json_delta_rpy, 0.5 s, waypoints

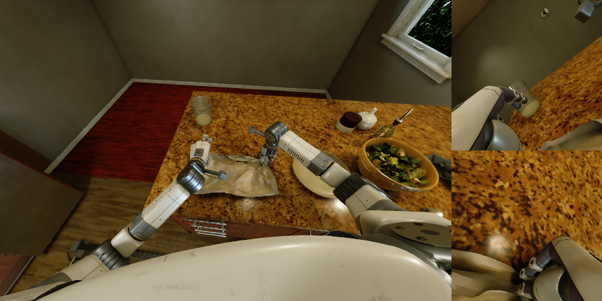R 519 -267 934, -38 27 -88, 73 -49 -47, 0, tips 14 39 126, 21 48 125, 4 47 126, -12 47 122, -28 49 109. L 545 5 1038, 53 -13 -84, -81 20 -55, 96, tips 15 12 123, 24 -106 124, 6 -106 125, -10 -40 66, -22 -39 59. Base. Head -9 53. Camera 122 -11 1597, 59 -10 -80, -16 -99 0

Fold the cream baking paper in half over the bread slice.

{"right": {"position": {"x": -1.4, "y": -0.8, "z": -4.0}, "rotation": {"roll": -0.1, "pitch": 0.4, "yaw": -0.1}, "thumb": {"thumb_x": 1.5, "thumb_y": 12.3, "thumb_z": -3.4}, "index": {"index_x": -0.5, "index_y": -2.8, "index_z": -1.0}, "middle": {"middle_x": 0.3, "middle_y": -2.0, "middle_z": -1.0}, "ring": {"ring_x": 0.0, "ring_y": 0.3, "ring_z": 0.0}, "little": {"little_x": 0.1, "little_y": 0.8, "little_z": 0.0}}, "left": {"position": {"x": 8.3, "y": -2.0, "z": -13.3}, "grip": 0.57, "thumb": {"thumb_x": 0.1, "thumb_y": -28.8, "thumb_z": 1.4}, "index": {"index_x": -0.1, "index_y": 27.7, "index_z": 1.3}, "middle": {"middle_x": 0.0, "middle_y": 22.7, "middle_z": 0.0}, "ring": {"ring_x": 0.0, "ring_y": 0.0, "ring_z": 0.1}, "little": {"little_x": 0.5, "little_y": -0.1, "little_z": -0.6}}, "head": {"pan": -0.1, "tilt": 0.0}}
